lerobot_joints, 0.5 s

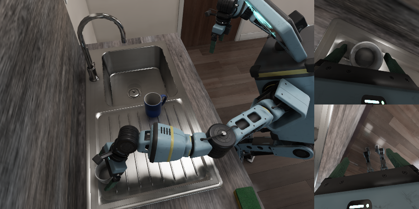R joints 143 1 -68 82 -73 114 -92, 430 46 1072, 0 0 -100, 0 -100 0, 110. L joints 142 71 -102 42 -107 67 -150, 524 836 938, 31 48 -82, 84 -54 0, 110. Torso joints 297. Camera 198 963 1714, 34 -52 -78, -84 -54 0
{"right_j1.pos": 143.0, "right_j2.pos": 1.1, "right_j3.pos": -68.3, "right_j4.pos": 82.3, "right_j5.pos": -72.7, "right_j6.pos": 113.5, "right_j7.pos": -91.6, "right_grip.pos": 100, "left_j1.pos": 142.3, "left_j2.pos": 71.5, "left_j3.pos": -102.3, "left_j4.pos": 42.3, "left_j5.pos": -106.7, "left_j6.pos": 66.8, "left_j7.pos": -150.0, "left_grip.pos": 100, "t1.pos": 297.1}

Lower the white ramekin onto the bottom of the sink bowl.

{"right_j1.pos": 143.0, "right_j2.pos": 1.1, "right_j3.pos": -68.3, "right_j4.pos": 82.3, "right_j5.pos": -72.7, "right_j6.pos": 113.5, "right_j7.pos": -91.6, "right_grip.pos": 100, "left_j1.pos": 142.1, "left_j2.pos": 71.5, "left_j3.pos": -102.2, "left_j4.pos": 42.3, "left_j5.pos": -106.7, "left_j6.pos": 66.6, "left_j7.pos": -150.0, "left_grip.pos": 64, "t1.pos": 297.1}
